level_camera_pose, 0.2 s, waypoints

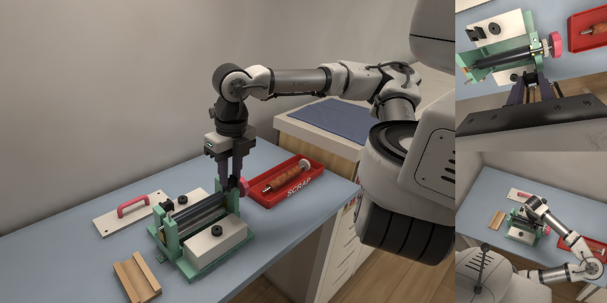R 7 380 536, -1 100 -1, 77 1 64, 28. Base. Camera 555, 0 50 87, 100 0 0
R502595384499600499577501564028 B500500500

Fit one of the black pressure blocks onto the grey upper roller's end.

R500593392500600500576500565000
